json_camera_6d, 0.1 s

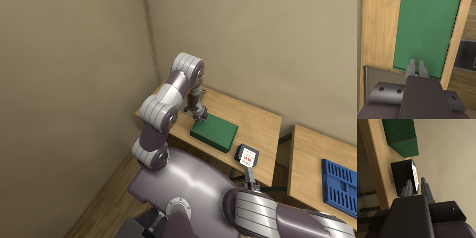R 439 319 748, 13 -84 52, 1 -52 -85, 25. L 178 2 820, 44 38 81, -47 87 -15, 11. Base. Camera 887, 0 -51 -86
{"right": {"position": [0.439, 0.319, 0.748], "rotation": [-0.991, -0.114, 0.064, 0.005, -0.523, -0.852], "gripper": 0.025}, "left": {"position": [0.178, 0.002, 0.820], "rotation": [0.762, 0.318, -0.564, -0.472, 0.870, -0.146], "gripper": 0.011}, "base": [0.000, 0.000, 0.000]}

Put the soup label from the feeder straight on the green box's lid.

{"right": {"position": [0.441, 0.305, 0.760], "rotation": [-0.990, -0.122, 0.074, -0.001, -0.515, -0.857], "gripper": 0.020}, "left": {"position": [0.161, -0.036, 0.828], "rotation": [0.725, 0.299, -0.621, -0.467, 0.875, -0.125], "gripper": 0.000}, "base": [0.000, 0.000, 0.000]}
